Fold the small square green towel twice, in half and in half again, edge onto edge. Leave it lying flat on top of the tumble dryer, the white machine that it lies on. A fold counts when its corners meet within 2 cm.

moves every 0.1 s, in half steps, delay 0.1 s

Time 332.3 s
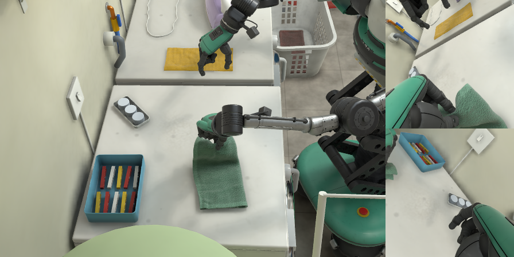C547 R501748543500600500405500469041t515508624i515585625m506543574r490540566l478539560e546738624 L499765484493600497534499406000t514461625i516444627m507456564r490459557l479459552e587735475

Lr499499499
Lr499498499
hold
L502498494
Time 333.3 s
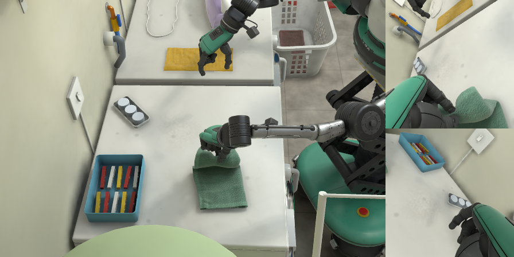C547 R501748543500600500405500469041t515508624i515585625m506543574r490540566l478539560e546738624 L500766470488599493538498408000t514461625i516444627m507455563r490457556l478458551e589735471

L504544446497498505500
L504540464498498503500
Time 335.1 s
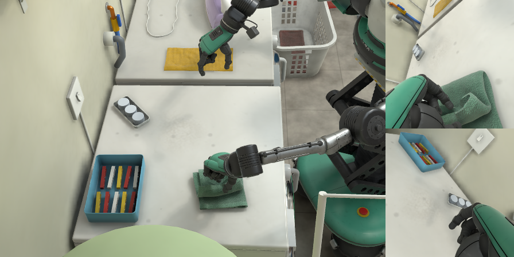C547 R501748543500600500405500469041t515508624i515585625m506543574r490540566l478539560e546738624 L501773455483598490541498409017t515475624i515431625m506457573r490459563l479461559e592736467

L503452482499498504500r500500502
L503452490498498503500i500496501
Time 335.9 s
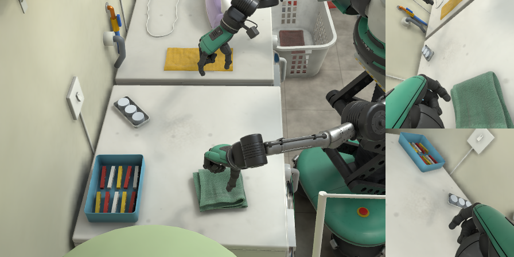C547 R501748543500600500405500469041t515508624i515585625m506543574r490540566l478539560e546738624 L501762452480597488542498409038t515490624i515417625m506457574r490459566l478461560e592730466

L526502521503514492500
L541512532504524488500
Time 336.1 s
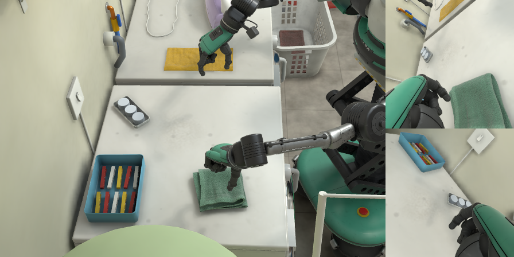C547 R501748543500600500405500469041t515508624i515585625m506543574r490540566l478539560e546738624 L503762454482598490540498408038t515490624i515417625m506457574r490459566l478461560e592731466

L546526535505530486500
L535550527504532488500
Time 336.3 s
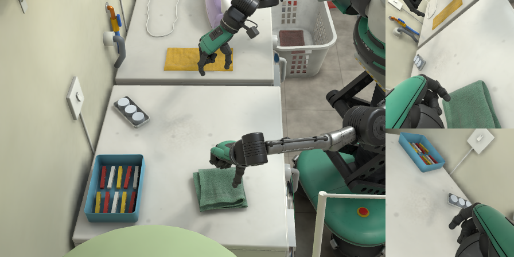C547 R501748543500600500405500469041t515508624i515585625m506543574r490540566l478539560e546738624 L507764457485599492531497405038t515490624i515417625m506457574r490459566l478461560e593733465

L518568516500530490500
L507570507496524495500
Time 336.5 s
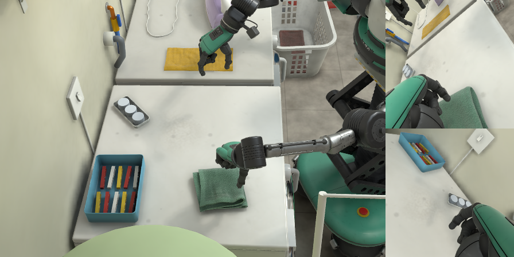C547 R501748543500600500405500469041t515508624i515585625m506543574r490540566l478539560e546738624 L510770460488599495520497402038t515490624i515417625m506457574r490459566l478461560e593736465

L503558502494516501500
L502544501495512504500
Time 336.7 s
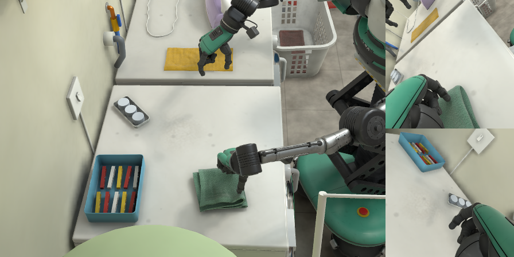C547 R501748543500600500405500469041t515508624i515585625m506543574r490540566l478539560e546738624 L511778460488599494511495401038t515490624i515417625m506457574r490459566l478461560e592737468

L502532501495508504500
L500516500
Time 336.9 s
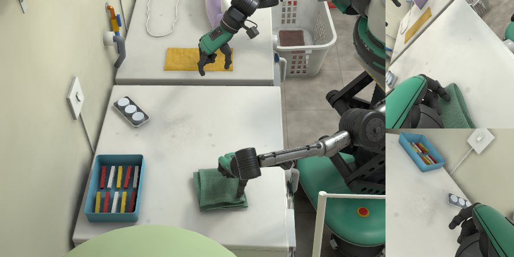C547 R501748543500600500405500469041t515508624i515585625m506543574r490540566l478539560e546738624 L511781460487599493508494401038t515490624i515417625m506457574r490459566l478461560e592739468

L501506498
L501496498
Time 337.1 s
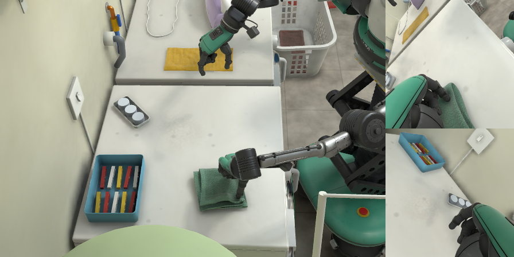C547 R501748543500600500405500469041t515508624i515585625m506543574r490540566l478539560e546738624 L511782460486599492508493401038t515490624i514417625m506457574r490459566l478461560e592739468

L501484498501500498500t499502500i501498501
L504450501502502497500t500508500i502491501
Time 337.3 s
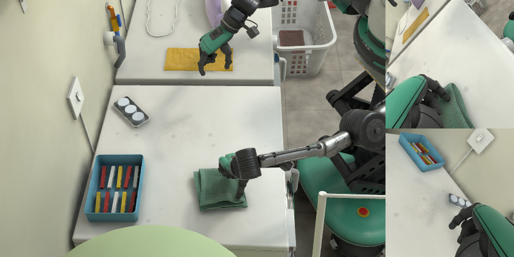C547 R501748543500600500405500469041t515508624i515585625m506543574r490540566l478539560e546738624 L511781460486599492508493401038t515490624i514417625m506457574r490459566l478461560e592739468

L511416505503504495500t500513500i502484500
L521398508505504493500t500516500i500484499e499454492
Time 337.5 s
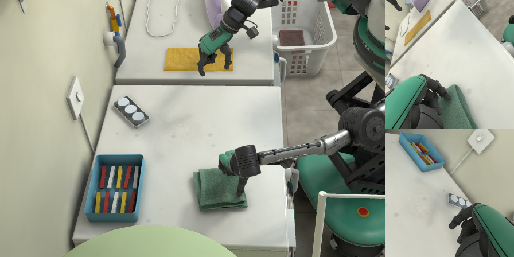C547 R501748543500600500405500469041t515508624i515585625m506543574r490540566l478539560e546738624 L511775460488599494507494400046t515494624i516411626m506457574r490459566l478461560e592737468

L532402510505504489500t500516499i499486498e499456492
L535418510506506485500e501460498
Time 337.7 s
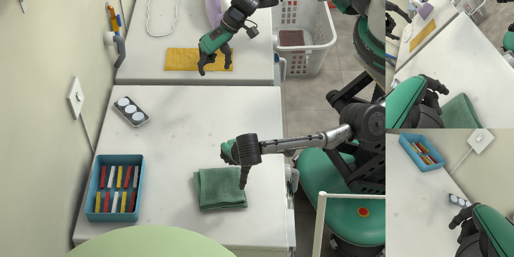C547 R501748543500600500405500469041t515508624i515585625m506543574r490540566l478539560e546738624 L514765461490599495505496400063t515505625i516399625m506457574r490459566l478461560e591733467

L532434513508506486500e497468500
L527452510505506489500e502476497
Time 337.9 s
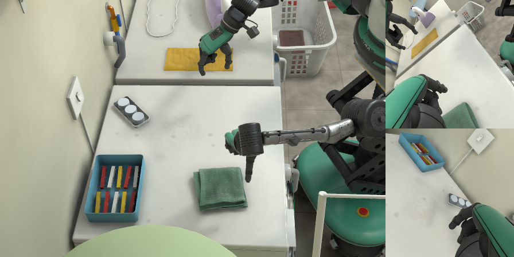C547 R501748543500600500405500469041t515508624i515585625m506543574r490540566l478539560e546738624 L518757463495600498502498400071t515512623i515396624m506457574r490459566l478461560e591728467

L520464507503504492500e505476493
L515482503
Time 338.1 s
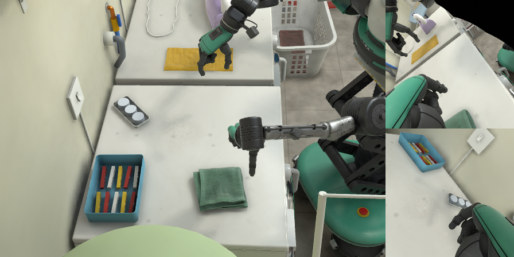C547 R501748543500600500405500469041t515508624i515585625m506543574r490540566l478539560e546738624 L520752463498600499500499400071t515513623i515396624m506457574r490459566l478461560e592726466

hold
hold
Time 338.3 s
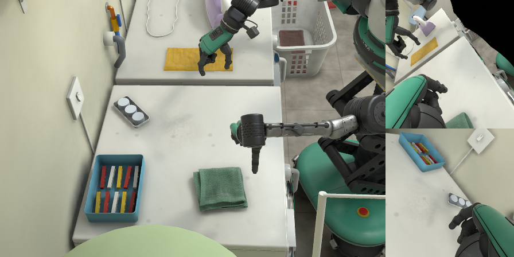C547 R501748543500600500405500469041t515508624i515585625m506543574r490540566l478539560e546738624 L522751464500600499500499400071t515513623i515396624m506457574r490459566l478461560e592725465

hold
hold
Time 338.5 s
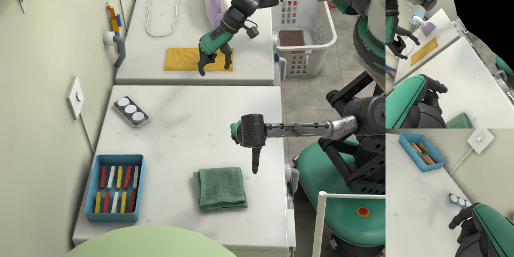C547 R501748543500600500405500469041t515508624i515585625m506543574r490540566l478539560e546738624 L522751464500600500500500400071t515513623i515396624m506457574r490459566l478461560e592725465

hold
hold
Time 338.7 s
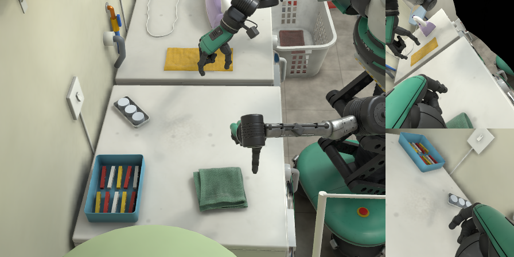C547 R501748543500600500405500469041t515508624i515585625m506543574r490540566l478539560e546738624 L522751464500600500500500400071t515513623i515396624m506457574r490459566l478461560e592725465

hold
hold
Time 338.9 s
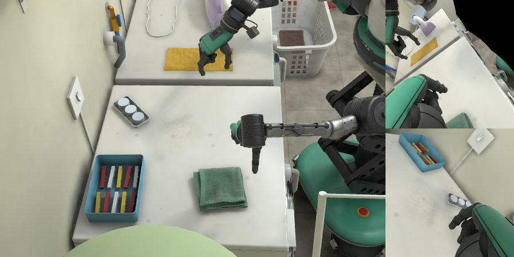C547 R501748543500600500405500469041t515508624i515585625m506543574r490540566l478539560e546738624 L522751464500600500500500400071t515513623i515396624m506457574r490459566l478461560e592725465

hold
hold
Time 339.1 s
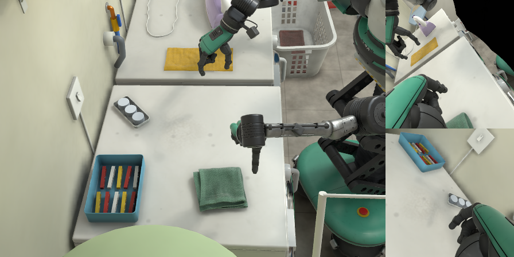C547 R501748543500600500405500469041t515508624i515585625m506543574r490540566l478539560e546738624 L522751464500600500500500400071t515513623i515396624m506457574r490459566l478461560e592725465

done
